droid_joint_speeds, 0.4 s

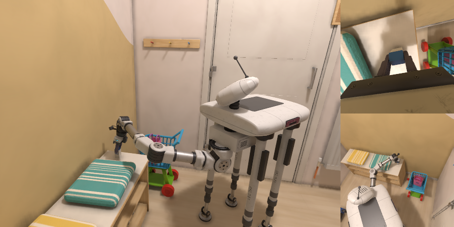R joints 19 101 84 69 92 89 -44, 643 -544 558, 18 -18 -97, -70 -72 0, 34. Torso joints 154. Camera 1020 661 1259, -52 -78 -33, -84 55 2

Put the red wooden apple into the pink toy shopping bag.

[0.01, 0.03, -0.02, -0.03, -0.02, 0.03, 0.01, 0.73, 0.000]
